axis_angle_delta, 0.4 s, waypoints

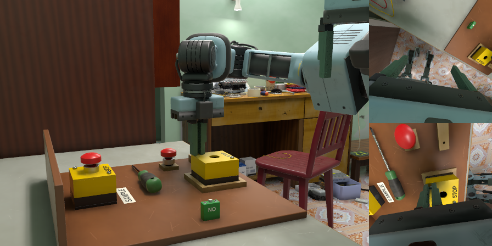R 387 -426 87, 0 0 -100, -97 22 0, 8. L 359 -69 275, 0 0 -100, 0 -100 0, 110. Base. Camera 936 244 312, -60 -78 -19, -79 61 -1

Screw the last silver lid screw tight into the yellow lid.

right rotation: 0.00 0.00 -1.00 28.5; gripper: 2.3
left position: 0.0 0.0 0.0
base: 0.0 0.0 0.0
